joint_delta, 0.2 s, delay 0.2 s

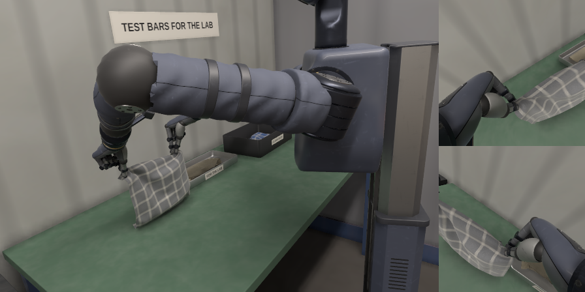R joints 68 41 -70 121 36 -88 88, 540 -111 201, 15 18 -97, 97 -22 10, 0, tips 15 40 126, 19 53 126, 6 45 63, -10 43 56, -22 42 51. L joints 111 36 -124 96 85 -25 44, 614 86 201, 0 -23 -97, -89 44 -11, 0, tips 14 -40 125, 17 -50 125, 6 -45 63, -10 -43 56, -22 -42 51. Torso joints 724. Base. Camera 83 809 530, 29 -90 -31, -96 -28 -9

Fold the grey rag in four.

R466493479535481480539500t501517495i500484494m500500500r500500500l501500500 L467542512556426477545500t502485495i502512496m500500500r500500500l500500500 B500500500
